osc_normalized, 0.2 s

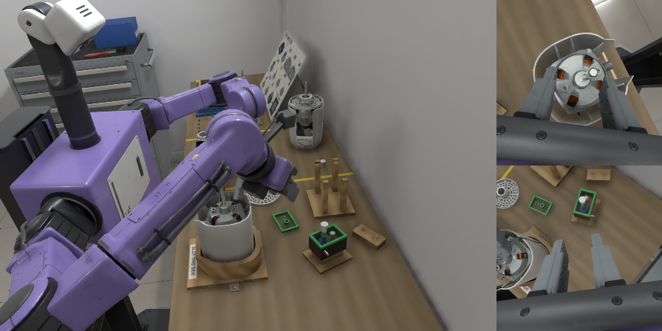R 502 -146 318, 31 49 -82, 84 -54 0, 30. L 366 -18 219, -25 -50 -83, -90 44 0, 52. Base. Camera 522 -729 763, -12 83 -55, 99 8 -9

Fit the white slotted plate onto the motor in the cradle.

[0.000, 0.000, 0.000, 0.000, 0.000, 0.000, 0.36, 0.080, 0.080, 0.030, 0.027, 0.003, 0.235, -0.17, 0.000, 0.000, 0.000]
